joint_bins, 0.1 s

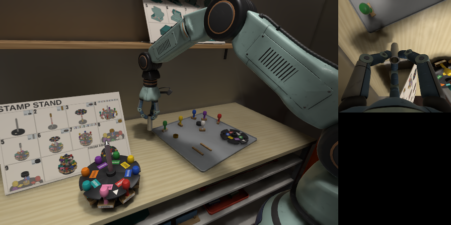R joints -5 43 71 -1 58 -120, 622 48 148, 5 0 -100, -58 82 -3, 18, tips 0 -16 146, 14 9 146, -16 9 146. Torso joints 308. Base. Camera 21 451 493, 69 -60 -41, -65 -76 3

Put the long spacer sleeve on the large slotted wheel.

121 120 135 127 131 135 7 128 128 128 128 128 128 128 128 128 128 128 128 128
